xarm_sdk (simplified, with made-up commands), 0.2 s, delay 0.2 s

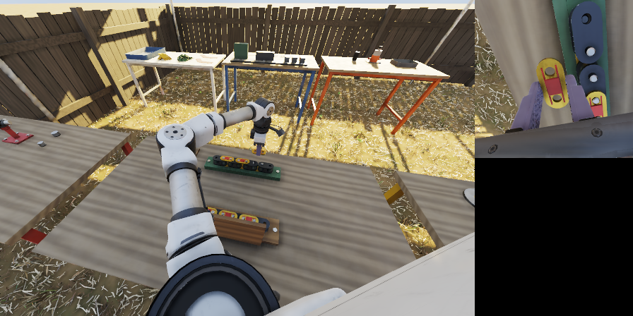R 759 -299 100, 0 -1 -100, -87 50 -1, 30. Base. Camera 247 -25 618, 67 -22 -71, -31 -95 0
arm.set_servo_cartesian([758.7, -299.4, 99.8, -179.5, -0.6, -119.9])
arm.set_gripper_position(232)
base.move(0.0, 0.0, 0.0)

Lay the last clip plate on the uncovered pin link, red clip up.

arm.set_servo_cartesian([738.0, -290.4, 99.8, -179.5, -0.6, -119.8])
arm.set_gripper_position(155)
base.move(0.0, 0.1, 0.0)
